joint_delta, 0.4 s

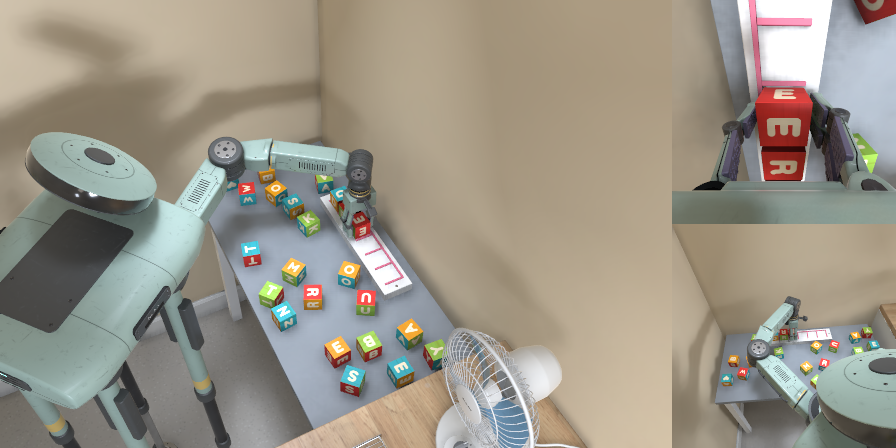R joints -7 99 95 82 80 86 56, 715 -331 56, 0 0 -100, -76 65 0, 63. Torso joints 607. Camera -559 -819 1620, 60 27 -75, 39 -92 -1

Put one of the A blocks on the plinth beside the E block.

R501503499499498503500505
